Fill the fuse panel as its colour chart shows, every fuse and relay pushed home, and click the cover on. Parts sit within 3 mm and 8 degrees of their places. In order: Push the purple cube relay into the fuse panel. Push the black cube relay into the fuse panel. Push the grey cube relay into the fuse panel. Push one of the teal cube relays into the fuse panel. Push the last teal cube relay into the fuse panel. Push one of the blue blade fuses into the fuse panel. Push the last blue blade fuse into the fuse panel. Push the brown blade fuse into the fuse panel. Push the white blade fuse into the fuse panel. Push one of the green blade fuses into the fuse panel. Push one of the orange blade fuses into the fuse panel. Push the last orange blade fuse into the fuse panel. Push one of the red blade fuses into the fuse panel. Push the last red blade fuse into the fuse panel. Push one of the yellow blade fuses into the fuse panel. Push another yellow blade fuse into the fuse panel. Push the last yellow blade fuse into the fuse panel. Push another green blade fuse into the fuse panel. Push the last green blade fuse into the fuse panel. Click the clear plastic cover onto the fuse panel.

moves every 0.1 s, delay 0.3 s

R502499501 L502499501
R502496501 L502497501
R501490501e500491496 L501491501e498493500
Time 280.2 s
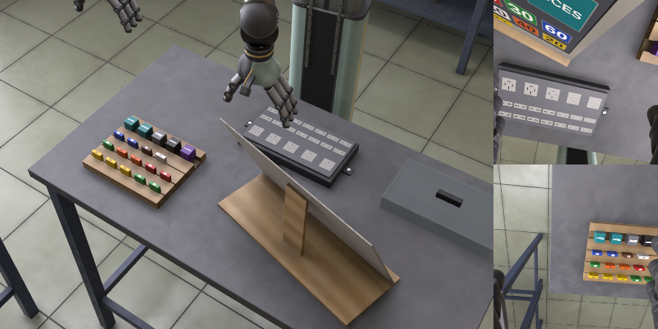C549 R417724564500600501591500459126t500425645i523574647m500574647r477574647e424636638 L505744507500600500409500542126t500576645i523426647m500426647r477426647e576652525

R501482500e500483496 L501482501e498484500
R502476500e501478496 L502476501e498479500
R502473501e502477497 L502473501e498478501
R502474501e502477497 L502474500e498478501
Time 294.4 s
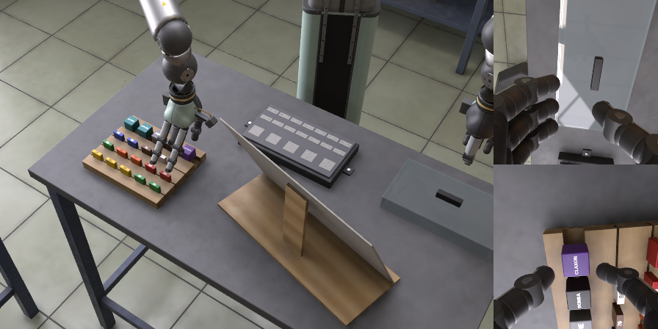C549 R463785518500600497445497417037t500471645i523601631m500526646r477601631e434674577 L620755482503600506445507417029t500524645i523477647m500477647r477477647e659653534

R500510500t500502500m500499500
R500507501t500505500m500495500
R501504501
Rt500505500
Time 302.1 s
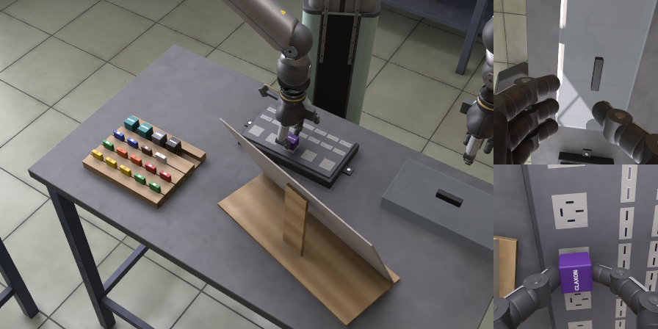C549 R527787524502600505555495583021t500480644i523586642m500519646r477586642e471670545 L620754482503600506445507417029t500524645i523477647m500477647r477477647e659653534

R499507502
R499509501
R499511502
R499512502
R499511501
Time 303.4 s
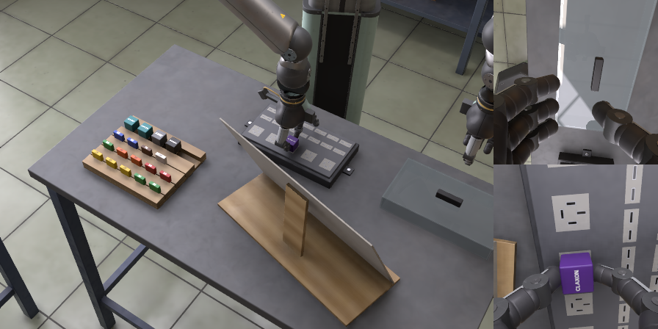C549 R526789523502600504555495583023t500480643i523586642m500521645r477586642e471672545 L620755482503600506445507417029t500524645i523477647m500477647r477477647e658653533

R500490502t500497500m500502499
R499484502500501500500
R496481503500504500500
R493482506500508500500t500498501i500507495m500502501r500507495
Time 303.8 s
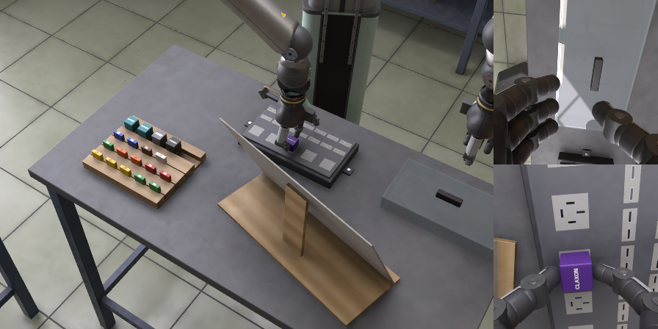C549 R526788524501600505555495583026t500477644i523586642m500522646r477586642e472670545 L620754482503600506445507417029t500524645i523477647m500477647r477477647e659653534

R490486510500514500500t500498501i500509494m500502501r500509494
R485491512500520500500t500497501i500510493m500502501r500510493
R482495514500525500500i500509493r500509493
R479498515500528500500m500501500e478501514
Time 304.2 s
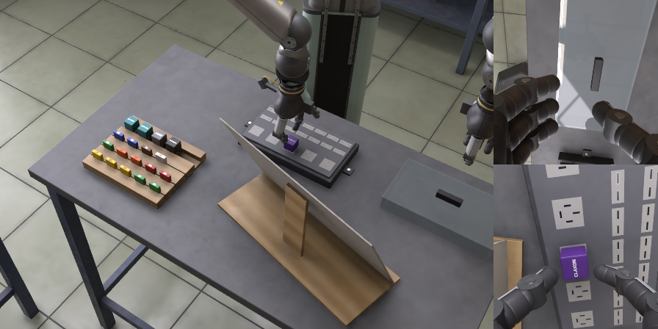C549 R525781525502600504560495580031t500475644i523587641m500524645r477587641e468666547 L620755482503600506445507417029t500524645i523477647m500477647r477477647e659653534

R477500515500529500500i500507494r500507494
R477500514500529500500i500507494r500507494
R477500513500529500500
R476500512500529500500i500503497r500503497
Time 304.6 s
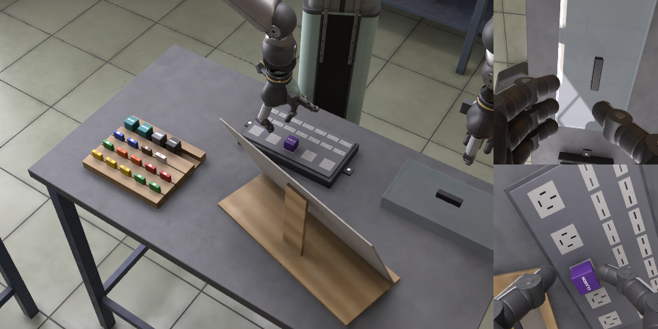C549 R518779530503600503584496554035t500473645i523596635m500525646r477596635e458666552 L620755482503600506445507417029t500524645i523477647m500477647r477477647e659653534

R475499511500529500500
R475499510500529500500
R475500508500529500500e483501518
R475500507500528500500
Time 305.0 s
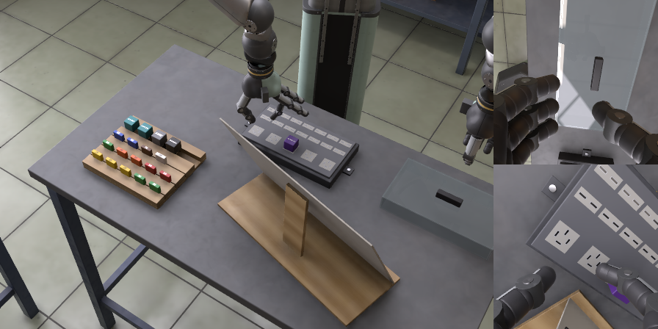C549 R509779535504600502598496518035t500473645i523602629m500526646r477602629e447668561 L620755482503600506445507417029t500524645i523477647m500477647r477477647e659653534

R475499505500528500500
R475500504500529500500
R474499501500529501500
R474499500500529501500
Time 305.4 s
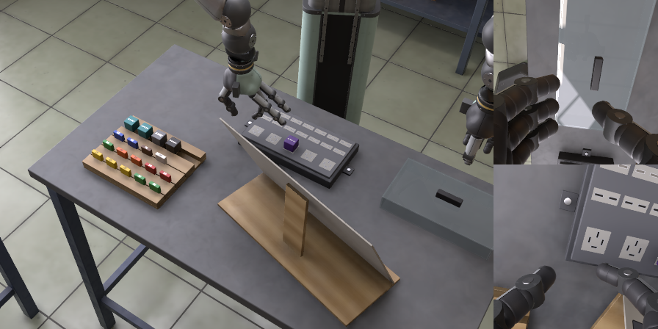C549 R496779538504600500595496468035t500473645i523603629m500526646r477603629e438669571 L620754482503600506445507417029t500524645i523477647m500477647r477477647e659653533

R475499498500529500500
R476499497500528500500e493498511
R476499495500528500500
R476499493500529500500
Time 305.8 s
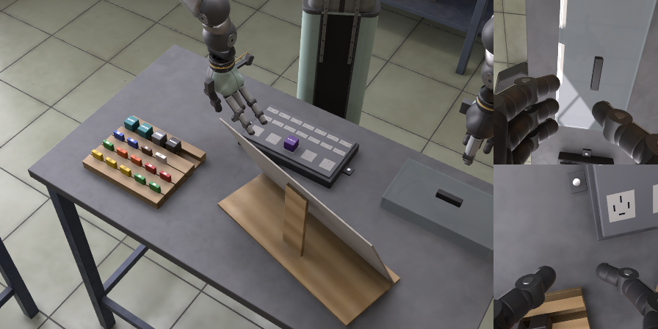C549 R485779539503600498572497430035t500473645i523603629m500526646r477603629e432670580 L620754482503600506445507417029t500524645i523477647m500477647r477477647e658653533

R476499493500529500500
R477499492500528500500
R477499490500529500500
R477499489500529501500
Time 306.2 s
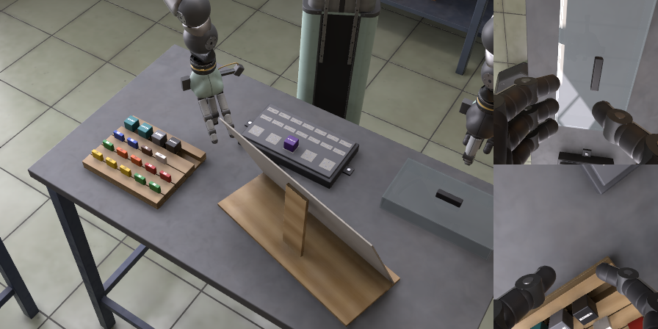C549 R474779536502600497535497406035t500473645i523603629m500526646r477603629e429670586 L620754482503600506445507417029t500524645i523477647m500477647r477477647e659653534

R478499489500529501500e502500495
R480499487500529500500e503499493
R482502487500525500500
R485506490500521500500
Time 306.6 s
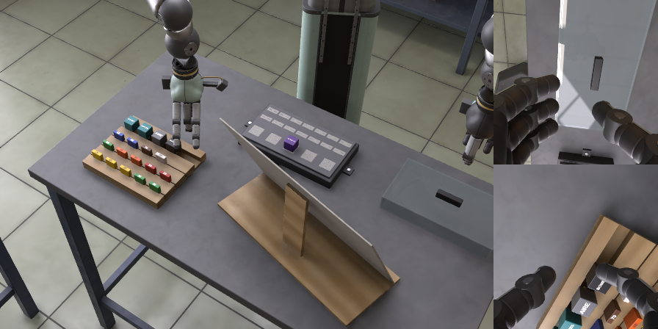C549 R463779532500600497492497400035t500473645i523603629m500526646r477603629e428671588 L620754482504600506445507417029t500524645i523477647m500477647r477477647e659653534

R489512493499516500500
R493515495499511500500
R497510498500506501500
hold
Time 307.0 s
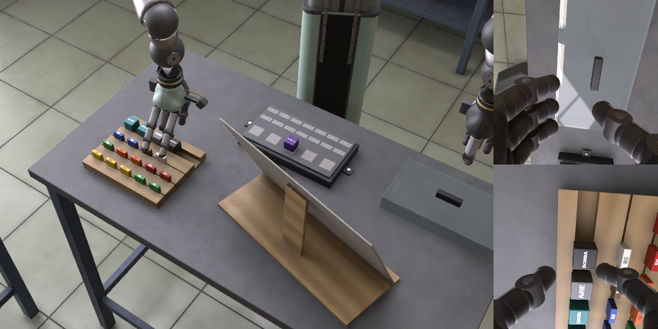C549 R455780526499600498454498411035t500473645i523603629m500526646r477603629e429672586 L620755482504600506445507417029t500524645i523477647m500477647r477477647e658653533

hold
hold
hold
hold
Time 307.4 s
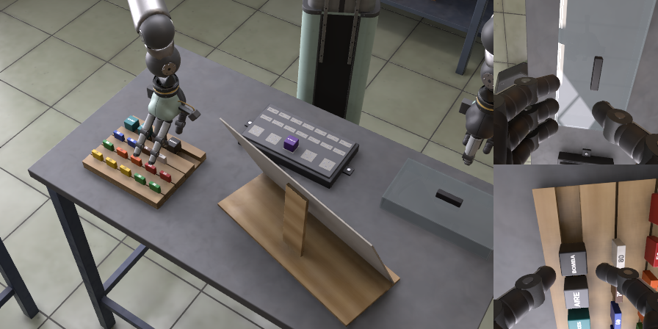C549 R453785524499600498445498417035t500473645i523603629m500526646r477603629e430674585 L620755482504600506445507417029t500524645i523477647m500477647r477477647e659653534

hold
hold
R502504501499500499500
R502510502
R501512502
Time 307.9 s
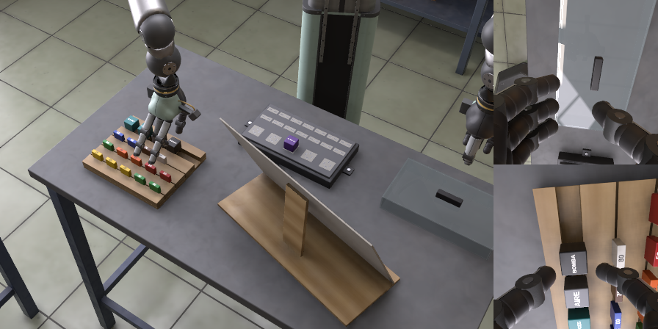C549 R453785524498600498445497417035t500473645i523603629m500526646r477603629e430674585 L620754482504600506445507417029t500524645i523477647m500477647r477477647e659653534

R501511501t500501500m500499500
R501507501t500504500m500496500
R501504501
Rt500504500m500496500
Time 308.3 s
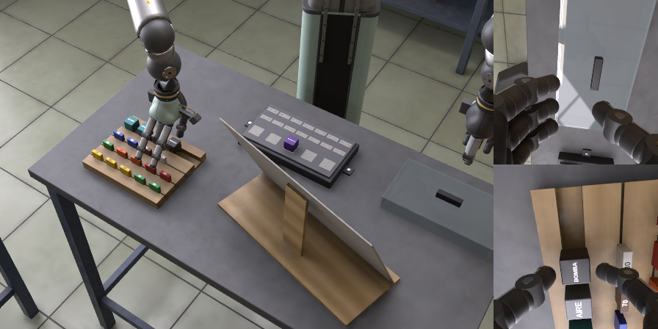C549 R453789524499600497445497417035t500473645i523603629m500526646r477603629e430676584 L620754482504600506445507417029t500524645i523477647m500477647r477477647e659653534

Rt500504500m500496500
Ri500499501m500495499r500499501
Rt500512496i500495504m500481493r500495504
Rt500522491i500494505m500467484r500494505
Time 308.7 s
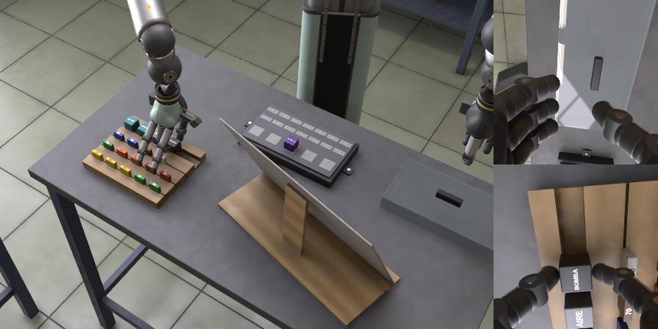C549 R454791524499600497445497417028t500476645i523603629m500522646r477603629e430677584 L620755482504600506445507417029t500524645i523477647m500477647r477477647e659653534

R501497501t500526488i500494505m500464480r500494505
R501493501t500523489i500494505m500467483r500494505
R501487501t500522491i500494505m500469485r500494505
R501482501t500520492i500493505m500470486r500493505
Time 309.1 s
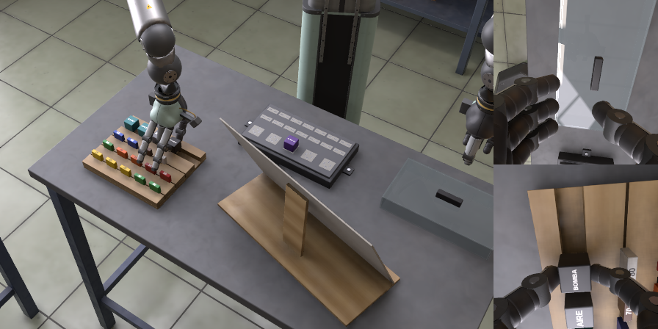C549 R453791524499600497445497417022t500479644i523599632m500518645r477599632e430677584 L620754482504600506445507417029t500524645i523477647m500477647r477477647e659653534

R502478501500499500500i500493504m500471486r500493504e499489500
R505478504500495500500t500519493i500493504m500472487r500493504
R509479507500491500500t500518493i500493504r500493504
R515484512500486500500i500493504m500473488r500493504
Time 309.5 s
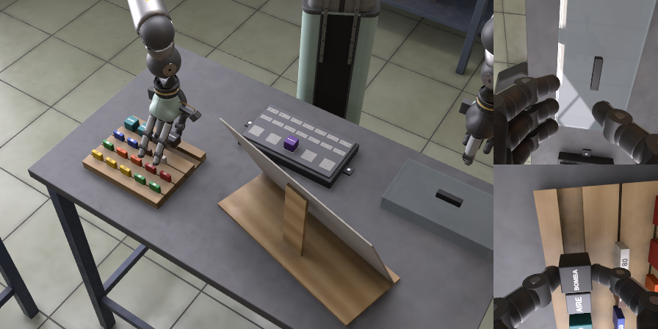C549 R454785524499600497445497417021t500479644i523591638m500519646r477591638e429675585 L620755482504600506445507417029t500524645i523477647m500477647r477477647e659653534

R521489515500480500500i500493504m500474488r500493504
R526495518500475500500t500517494i500494503m500474489r500494503
R530498518500473500500m500475489
R532500518500472500500e504498491
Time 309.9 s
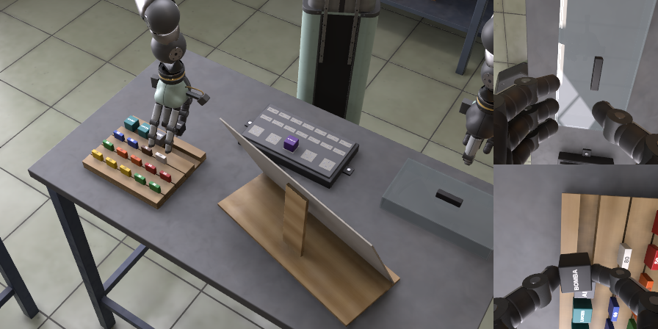C549 R457778527500600497456497410022t500479644i523584642m500519646r477584642e428671588 L620754482504600506445507417029t500524645i523477647m500477647r477477647e659653534

R533500517501471500500
R534499514500471500500t500516494i500499500m500476490r500499500
R535499514500471500500m500477490
R535499512500471500500
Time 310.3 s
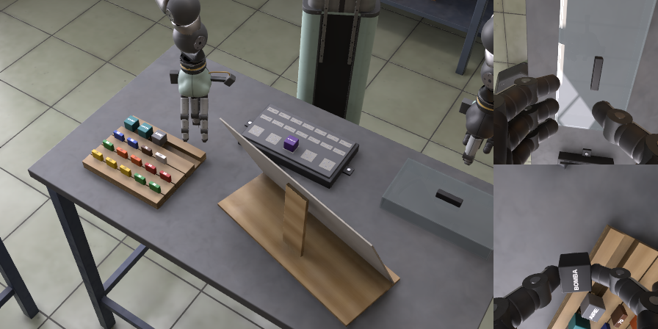C549 R471777535501600497500497400022t500479644i523579645m500519646r477579645e428670588 L620754482504600506445507417029t500524645i523477647m500477647r477477647e659653534

R535499510500471500500m500477491
R536499507500471500500e516497473
R536500504500471500500
R536499501500471500500
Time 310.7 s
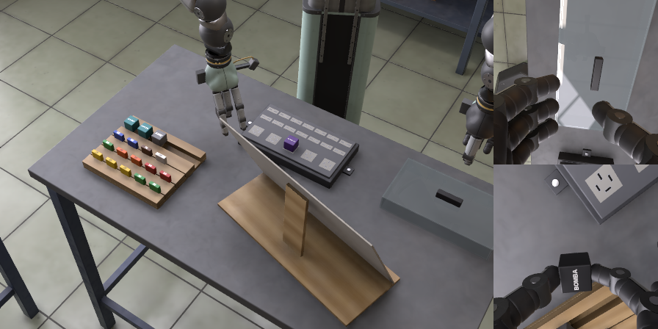C549 R486777541503600498544497410022t500479644i523578645m500519646r477578645e431670582 L620755482504600506445507417029t500524645i523477647m500477647r477477647e658653533

R536499499500471500500t500515495m500478491
R535499496500472499500t500514495m500479492
R535499493500472499500e529497470
R534499490500471500500
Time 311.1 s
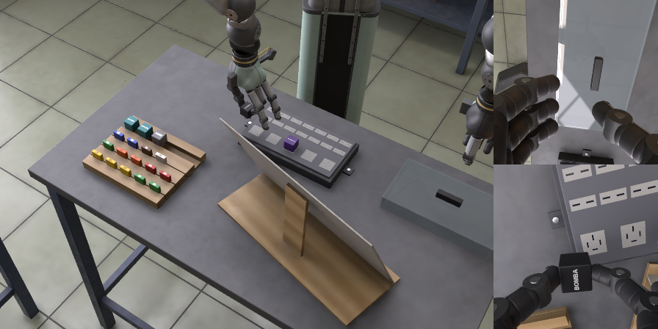C549 R502777542503600499578497438022t500479644i523578645m500519646r477578645e439670570 L620755482504600506445507417029t500524645i523477647m500477647r477477647e658653533

R533499488500471500500m500480492
R532499485500472500500
R531499483500471500500
R529499481500471500500
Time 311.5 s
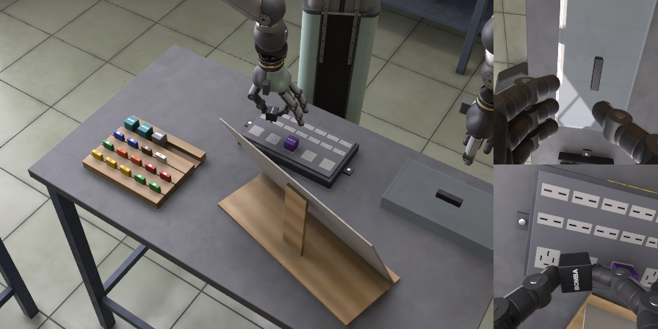C549 R517777538504600501597497477022t500479644i523578645m500519646r477578645e451669558 L620755482504600506445507417029t500524645i523477647m500477647r477477647e659653534

R527499479499471500500e533495482
R527499477499471499500e535493483
R526499476500471500500
R524499475500471500500t500513495
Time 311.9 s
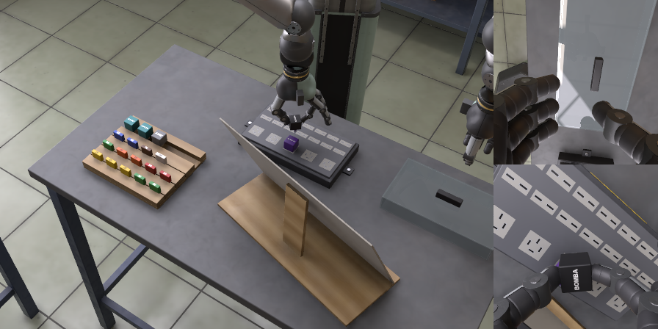C549 R530777530503600503598497521022t500479644i523578645m500519646r477578645e465669548 L620755482503600506445507417029t500524645i523477647m500477647r477477647e659653534

R522500476500472500500t500516494i500501500m500476490r500501500
R520500476499474499500t500525489i500502499m500464481r500502499
R516504480499478499500t500527487i500501500m500461478r500501500
R511508485499483500500t500528487i500499500m500460477r500499500
